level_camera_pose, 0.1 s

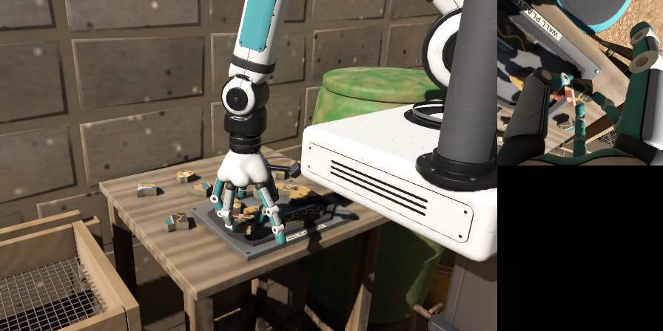R -4 422 764, 0 100 0, -93 0 -36, 45, tips 0 -31 146, 101 -33 138, 18 24 146, -18 25 146, -102 -33 138. Base. Camera 488, 0 37 93, 100 -1 0
R499606441500600500407500464045t500500500i500500500m500500500r500500500l500500500 B500500500

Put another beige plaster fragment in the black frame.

R502606445500600500428500431029t500503499m499499499r502498499
